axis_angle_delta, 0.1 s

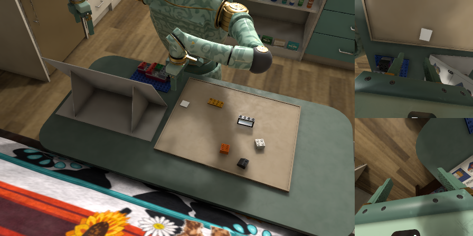R 455 -332 183, 0 0 -100, 34 94 0, 110. L 476 151 91, 0 -1 -100, 100 5 0, 48. Base. Camera 1272 590 957, -56 -31 -77, -50 87 2

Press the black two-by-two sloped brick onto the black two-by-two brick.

right position: 0.0 0.0 0.0; rotation: -0.99 0.11 -0.13 0.1
left position: 2.0 5.2 -0.3; rotation: 0.47 0.12 -0.87 1.1
